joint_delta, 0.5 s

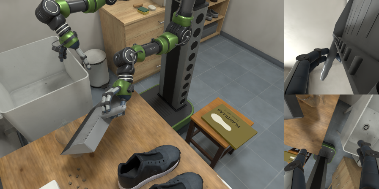R joints -21 44 59 41 -104 94, 640 69 320, 0 0 -100, 46 -89 0, 126, tips 0 -75 146, 12 74 147, -12 74 147. L joints 9 7 95 -41 -65 18, 668 438 347, 83 56 -1, -27 38 -89, 17, tips 0 17 144, 12 -14 144, -12 -20 145. Torso joints 766. Camera 840 868 918, -40 -55 -73, -81 59 0

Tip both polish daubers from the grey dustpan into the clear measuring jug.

R500499501500500500500 L505488516520513486485t500479491i500515493m500522490
